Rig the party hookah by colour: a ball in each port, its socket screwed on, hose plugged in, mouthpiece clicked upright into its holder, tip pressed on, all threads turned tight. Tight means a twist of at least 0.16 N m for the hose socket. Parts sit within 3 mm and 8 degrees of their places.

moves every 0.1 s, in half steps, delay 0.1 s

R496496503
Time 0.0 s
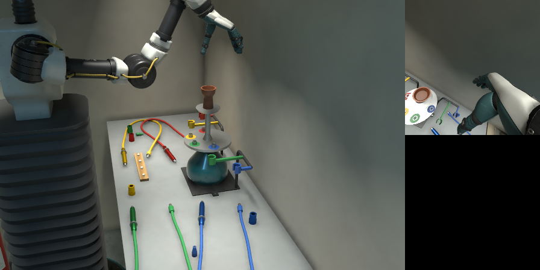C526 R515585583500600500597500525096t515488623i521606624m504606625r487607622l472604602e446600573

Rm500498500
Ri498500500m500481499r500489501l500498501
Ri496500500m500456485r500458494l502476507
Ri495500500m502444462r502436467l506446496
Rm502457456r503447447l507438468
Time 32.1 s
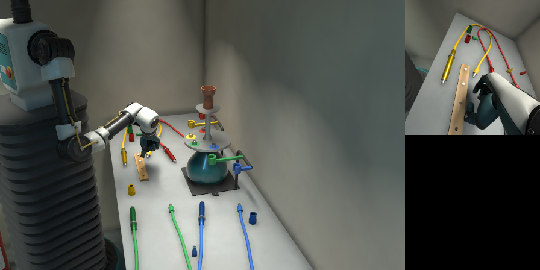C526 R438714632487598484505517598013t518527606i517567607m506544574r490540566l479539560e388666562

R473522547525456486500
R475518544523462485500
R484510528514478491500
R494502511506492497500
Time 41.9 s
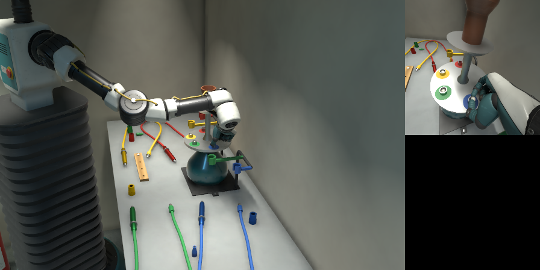C526 R512680595465593514537500593001t517534606i519556608m507544565r490542557l478541553e443626558

hold
Rt500504499i500496498l501500500
Ri501495497m500500499l501500499
Rt500502499i500497498
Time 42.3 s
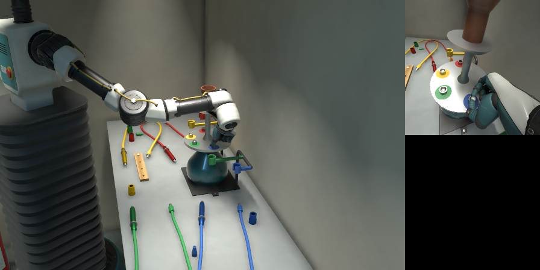C526 R511680595465593514537500593001t517535606i519556608m507544565r490542557l478541553e443626559

Rt500499500i501500500m500500501l499500500
R496496500t500498500i500502500m500500501
Rt500495501i500504500l500500501
R502480501t500491501i499510500m500500502r500500502l501500502
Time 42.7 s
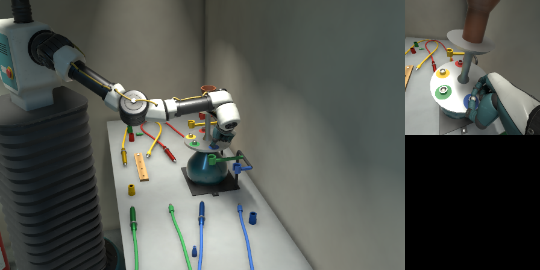C526 R511680595465593514537500593003t517533606i519558608m507544565r490542557l477541552e442626559

R513456500499500497500t500491501m500499505r500498503l500500503
R527432514497504492500t500496500i499506500m500499507r501497504l501498505
R535424536495508484500t500501500r500498504l500499503
R539418556494510477500m500500504r500499503
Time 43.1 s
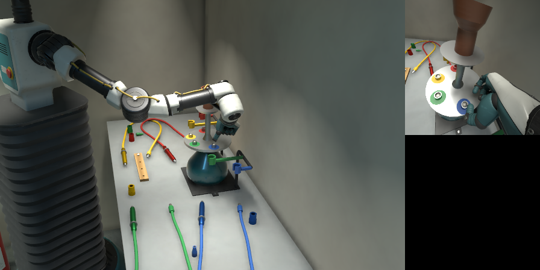C526 R516671596469594513539500592015t517525607i518567608m507543571r490540561l478540556e444624559

R537416564498510474500r500500502l501500502
R532414564500512473500r500500502l501500502
R527412561502512474500r500500502
R519408559505512473500r500500502l500500501
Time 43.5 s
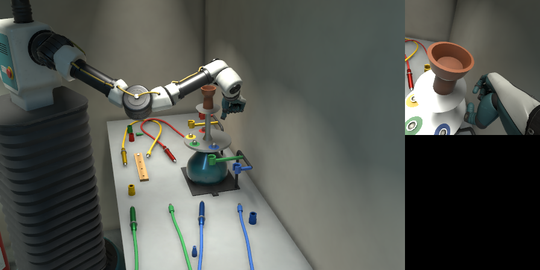C526 R525654609488598513545494589013t517527607i518567608m507543574r490540564l479540559e446623561

R513406558508510472500m500500501l500499501
R505404556509508473500r500501501
R500404556511508474500
R488420559510504476500
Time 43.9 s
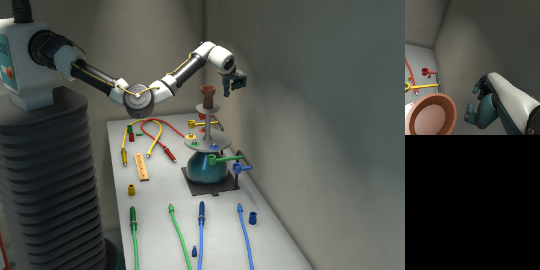C526 R529634622508598519549480585013t517527607i518567608m507543574r490540566l478539560e446622563

R471450566507496479500
R456494567502488483500
R446542560495482488500
R440572550489476494500
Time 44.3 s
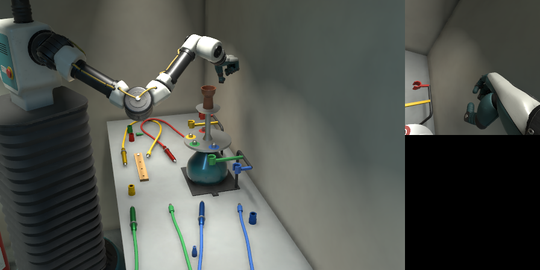C526 R523628635521595523542470586013t517527607i518567608m507543574r490540566l478539560e446626565

R437580544488476496500
R432580539490478493500
R428580535492480489500
R426576529496486491500
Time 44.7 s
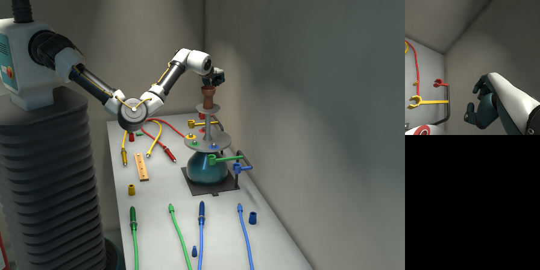C526 R510645644522596518526476594013t517527607i518567608m507543574r490540566l478539560e440636566

R426576529500494500500
R426574525504502509500
R424574521508506515500
R424576512509510518500
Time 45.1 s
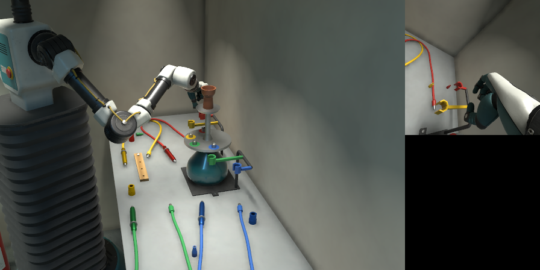C526 R495662649520596520524475594013t517527607i518567608m507543574r490540566l478539560e429647565

R427578503507510517500
R428578492503510515500
R430576482500508513500
R434578471496508512500
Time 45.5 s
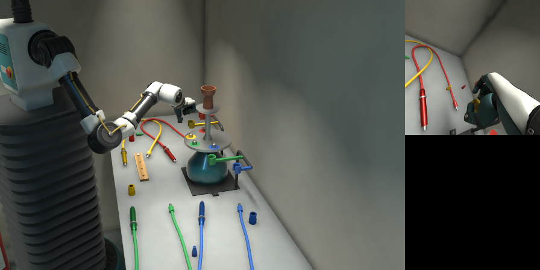C526 R479679649511597523533475591013t517527607i518567608m507543574r490540566l478539560e416655560

R439580462493506510500
R443578453489506508500
R445574449487504507500
R445570445487502504500
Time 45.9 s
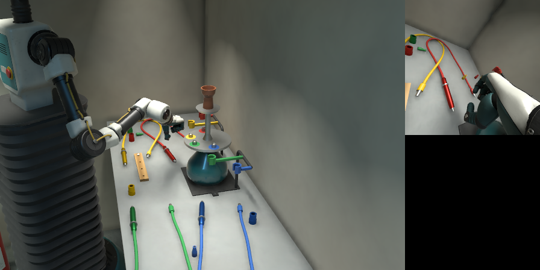C526 R467696640505598517539483590013t517527607i518567608m507543574r490540566l478539560e403658553

R443568441487502504500
R442564438487502504500
R440560438487502504500
R441552440487500504500
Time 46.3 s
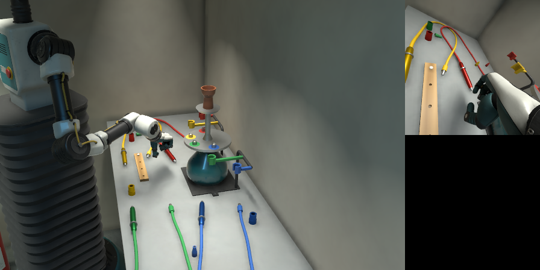C526 R455710627502600508541492591013t517527607i518567608m507543574r490540566l478539560e392656544

R447544446487500504500
R465528464
R483512485496500500500
hold
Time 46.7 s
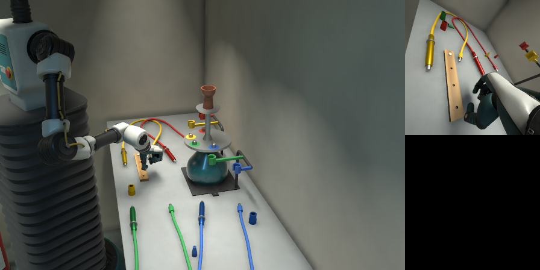C526 R445719616500600501541499591013t517527607i518567608m507543574r490540566l478539560e383653538

hold
hold
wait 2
R503498504
hold
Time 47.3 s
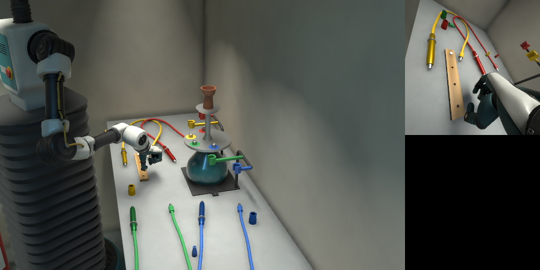C526 R445719616500600500541500591013t517527607i518567608m507543574r490540566l478539560e383653537

R503500504
hold
hold
B500501501
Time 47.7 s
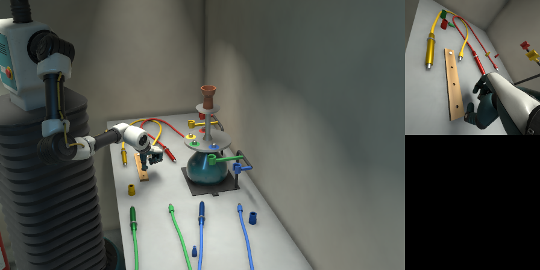C526 R446719616500600500541500591013t517527607i518567608m507543574r490540566l478539560e383654538

B500505509
B501513525
R497496505 B501522543
B501530556
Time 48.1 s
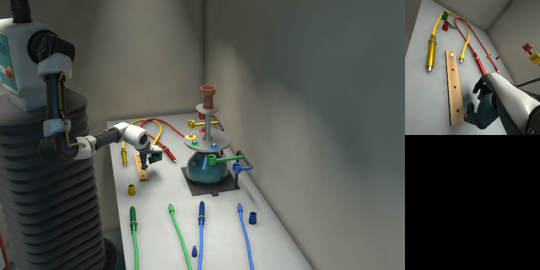C526 R444719621500600500538500592013t517527607i518567608m507543574r490540566l478539560e384654541

B501532561
B501531558
B501525548
B501517532
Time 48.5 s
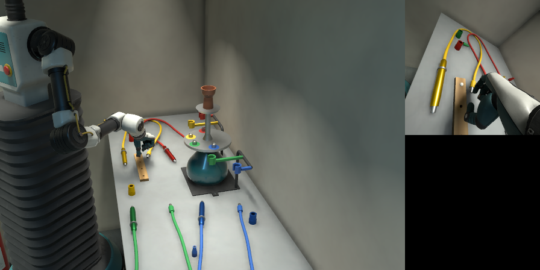C526 R433719649501600500522500598013t517527607i518567608m507543574r490540566l478539560e387654559

B500507514
hold
hold
hold
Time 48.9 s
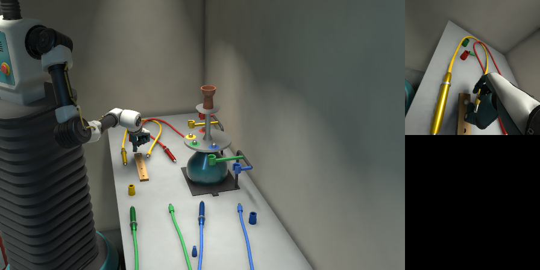C526 R428719657500600500516500599013t517527607i518567608m507543574r490540566l478539560e388653565

hold
hold
hold
hold
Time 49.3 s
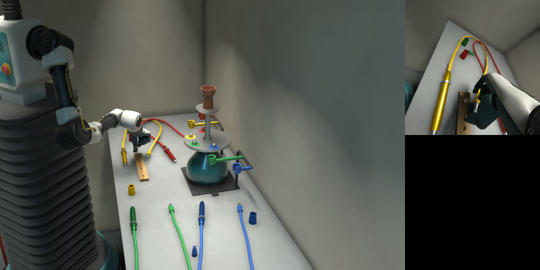C526 R428719656500600500516500599013t517527607i518567608m507543574r490540566l478539560e388654564

hold
R499502502
R500518504500502500500
R499536506
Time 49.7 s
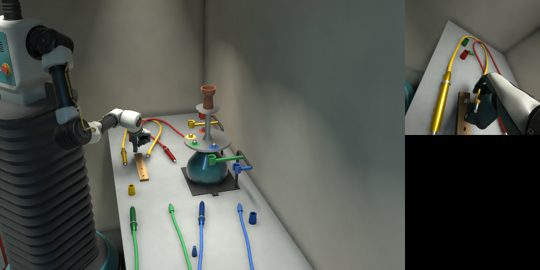C526 R428719656500600500516500599013t517527607i518567608m507543574r490540566l478539560e388654565

R499542506500502500500
R498538504
R499522502
hold
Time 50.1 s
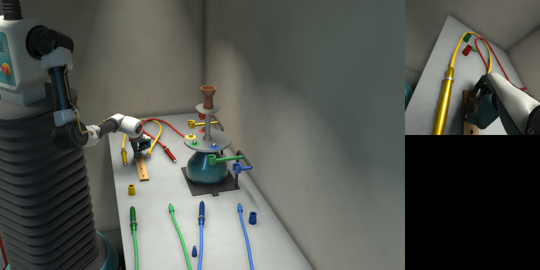C526 R428727657500600500518500598013t517527607i518567608m507543574r490540566l478539560e383658569

hold
Rt500505500i500496501
hold
Ri500496501
